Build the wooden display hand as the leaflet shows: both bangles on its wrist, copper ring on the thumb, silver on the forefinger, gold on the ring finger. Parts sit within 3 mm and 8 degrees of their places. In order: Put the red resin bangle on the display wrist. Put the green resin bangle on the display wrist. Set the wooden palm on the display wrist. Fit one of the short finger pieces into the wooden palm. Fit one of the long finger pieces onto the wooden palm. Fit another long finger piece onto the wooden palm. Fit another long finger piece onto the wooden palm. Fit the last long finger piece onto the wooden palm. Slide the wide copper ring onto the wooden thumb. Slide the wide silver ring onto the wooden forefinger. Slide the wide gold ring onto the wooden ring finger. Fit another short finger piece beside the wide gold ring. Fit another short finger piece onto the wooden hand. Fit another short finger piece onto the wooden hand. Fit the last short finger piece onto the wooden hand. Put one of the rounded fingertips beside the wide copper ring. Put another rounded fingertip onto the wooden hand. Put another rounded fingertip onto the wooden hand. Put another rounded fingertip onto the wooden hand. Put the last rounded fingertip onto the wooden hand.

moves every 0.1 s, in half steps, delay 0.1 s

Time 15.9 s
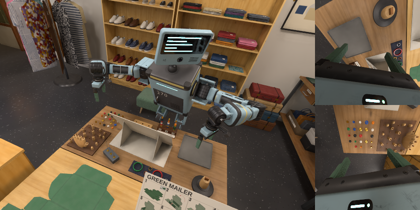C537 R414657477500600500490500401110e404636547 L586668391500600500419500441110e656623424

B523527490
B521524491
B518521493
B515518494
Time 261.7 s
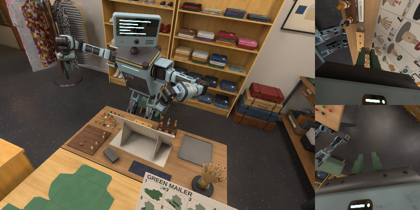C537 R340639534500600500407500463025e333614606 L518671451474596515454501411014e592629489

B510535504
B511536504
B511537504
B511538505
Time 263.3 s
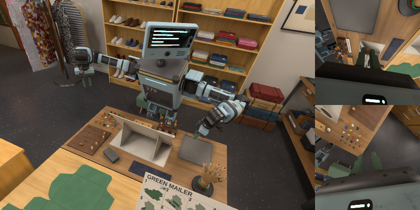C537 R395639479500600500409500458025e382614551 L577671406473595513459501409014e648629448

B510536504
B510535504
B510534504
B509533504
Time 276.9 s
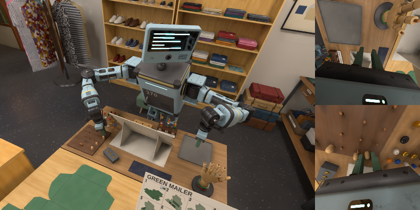C537 R423717443517598503483500599022e386638509 L575666389500600500454500411023e642628423

hold
R500500500500500500478
hold
hold
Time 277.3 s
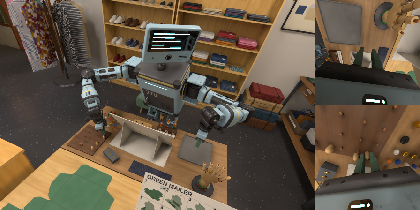C537 R423717443517599503483500599014e386638509 L575666389500600500454500411023e642628423

hold
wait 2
R496480501e498484501
R492456500
R488428497
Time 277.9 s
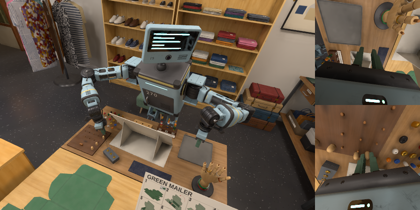C537 R422714443517599503483500599013e386636509 L575666389500600500454500411023e642628423

R485410496
R485410496500498500500
R486422498500494500500
R488434497498482501500
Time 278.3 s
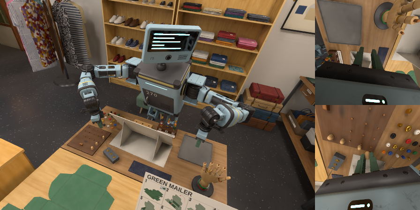C537 R419696443517599502482501598013e384630513 L575666389500600500454500411023e642628423

R488444497495470503500
R490450498495464503500e502474499
R491450496495464503500
R491452496495464503500
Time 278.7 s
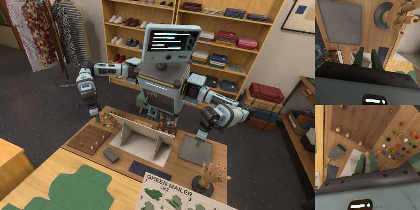C537 R417683442514599502461503592013e384624514 L575665389499600500454500411023e642628423

R490454498496464501500
R490450498495464503500
R493450496495464503500
R493450494495464503500
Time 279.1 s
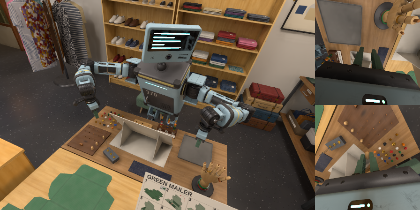C537 R415673442512599502437506578013e385621514 L575666389500600500454500411023e642628423

R493450494495464503500
R493450494495462503500
R493450494495464503500
R494450492497464503500
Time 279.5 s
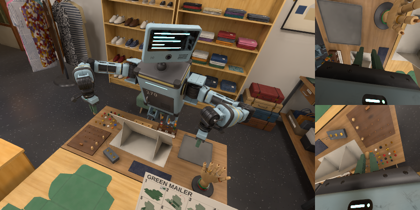C537 R413662441509600502418507557013e385617513 L575666389500600500454500411023e642627423

R496452491498464501500
R500454485498464501500e511476482 Le502500500
R505458481497464503500
R517478473497464503500
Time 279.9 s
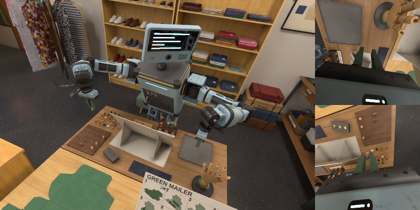C537 R413651438507600502406506532013e387613510 L575666389500600500454500411023e642627423

R525498465497464503500
R527512466497466503500
R524514471497472503500
R514510485498484501500
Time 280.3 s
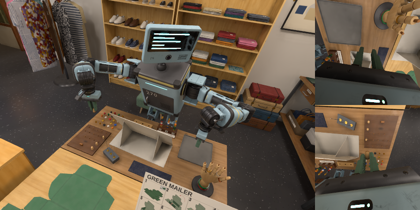C537 R418651431504600501400504506013e390611502 L575666389500600500454500411023e642627423

R503504495
R500500500
hold
hold
B500503503
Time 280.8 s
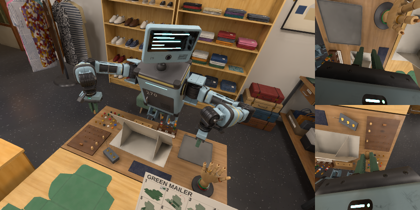C537 R419652430504600501400504502013e390612500 L575666389500600500454500411023e642627423

B500506508
B501510514
B501515520
B501519526
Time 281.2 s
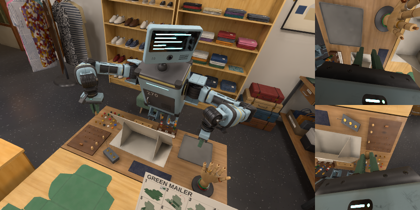C537 R423652427504600501400504500013e393612496 L580665389500600500456500410023e646627425

B501522531
B502525536
B502529540
B501532544
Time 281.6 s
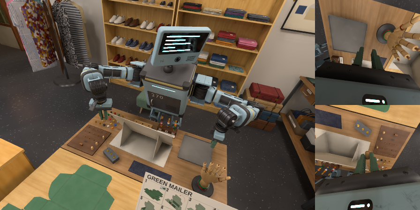C537 R440652413504600501400504491013e404612479 L600665390500600500465500406023e663627431

B501534547
R502498500500498500500 B501535549
B501536551
R500500500500500500500 B501537553
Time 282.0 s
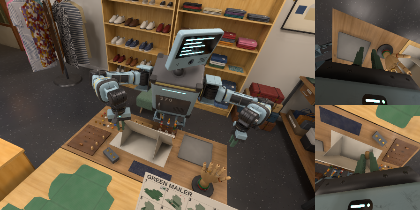C537 R469652395503600502403504476013e424612456 L630666394500600500478500402023e687627445

B502538553
B502538553
B501538552
B501536550
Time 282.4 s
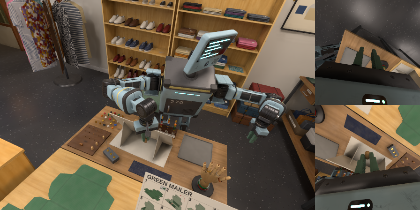C537 R504652380503600503408504461013e450612432 L664666405500600500494500400023e711627464

B501535548
B501533546
B501530543
B501527538
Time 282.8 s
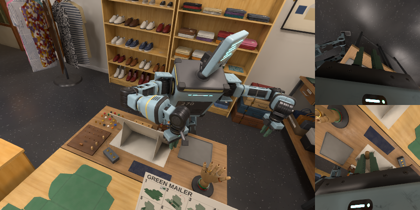C537 R539652371502600503415504448013e477612415 L693666419500600500509500400023e731627485

B502524534
B502521529
B501517524
B500513518
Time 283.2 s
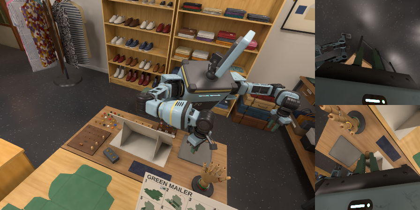C537 R564652368502600503421504439013e498612405 L712666432500600500520500402023e743627501

B500509513
B501505507
hold
hold
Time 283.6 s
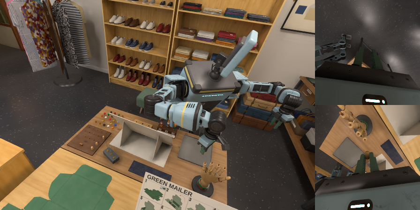C537 R574651368502600503423503436013e507612402 L719666438500600500524500403023e747627508

hold
R500500502
hold
hold
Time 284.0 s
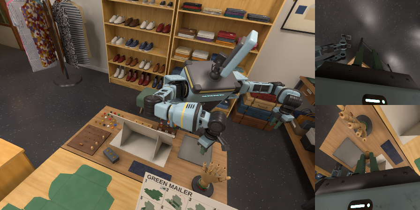C537 R574652367502600503423504436013e506612402 L719666438500600500524500403023e747627508

hold
hold
hold
R508500494498486500500
R513500489498474501500
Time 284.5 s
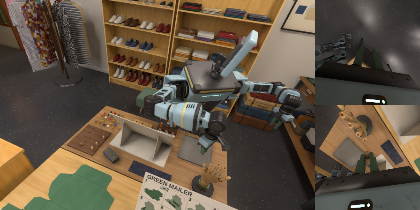C537 R574652367502600503423504436013e506612402 L719666438500600500524500403023e747627508

R516502487498468501500
R516506486498466501500
R513512489498466501500
R508516492498470501500
